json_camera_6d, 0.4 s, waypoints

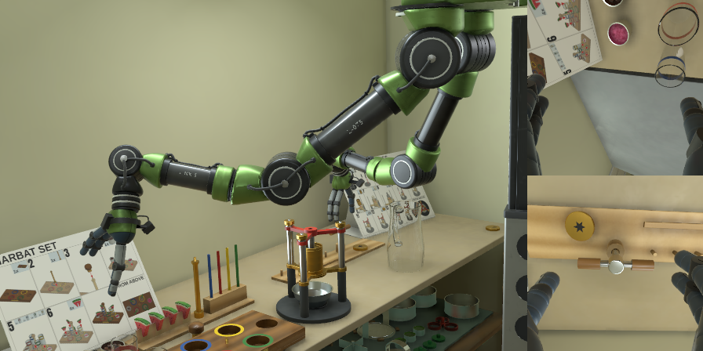R 273 129 2289, 4 98 19, -58 18 -79, 112, tips 0 -65 146, 12 65 146, -12 64 147. L -354 203 1451, -44 86 25, 52 47 -71, 126, tips 0 75 145, 12 -74 147, -12 -74 147. Base. Camera 744, -5 -98 -20
{"right": {"position": [0.273, 0.129, 2.289], "rotation": [0.811, 0.075, -0.580, -0.584, 0.177, -0.793], "gripper": 0.112, "thumb": [0.000, -0.065, 0.146], "index": [0.012, 0.065, 0.146], "middle": [-0.012, 0.064, 0.147]}, "left": {"position": [-0.354, 0.203, 1.451], "rotation": [0.731, 0.180, 0.659, 0.522, 0.474, -0.709], "gripper": 0.126, "thumb": [0.000, 0.075, 0.145], "index": [0.012, -0.074, 0.147], "middle": [-0.012, -0.074, 0.147]}, "base": [0.000, 0.000, 0.000]}

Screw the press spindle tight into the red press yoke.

{"right": {"position": [0.274, 0.144, 2.298], "rotation": [0.784, 0.087, -0.614, -0.619, 0.182, -0.764], "gripper": 0.113, "thumb": [0.000, -0.065, 0.146], "index": [0.012, 0.065, 0.146], "middle": [-0.012, 0.064, 0.146]}, "left": {"position": [-0.354, 0.203, 1.450], "rotation": [0.731, 0.180, 0.659, 0.522, 0.474, -0.709], "gripper": 0.126, "thumb": [0.000, 0.075, 0.145], "index": [0.012, -0.074, 0.147], "middle": [-0.012, -0.074, 0.147]}, "base": [0.000, 0.000, 0.000]}
